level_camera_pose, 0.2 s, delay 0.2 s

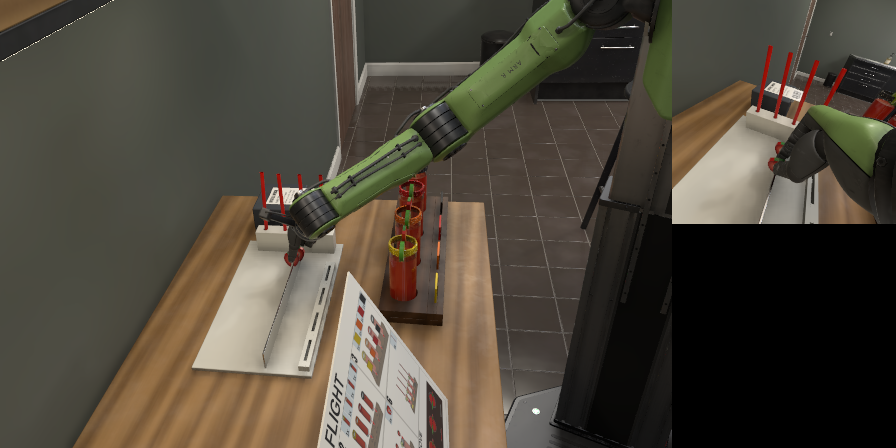R -131 727 1017, -33 94 12, 17 -7 98, 0, tips 15 35 125, 17 51 125, 7 43 70, -10 40 62. Base. Camera 1644, -3 55 84, 100 6 0
R467682504467594512517493598000t500500500i500500500m500500500r500500500 B500500500

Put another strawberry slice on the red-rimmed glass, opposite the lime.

R464673493469595503494495600000t501509497i501497498m500500495r500501496
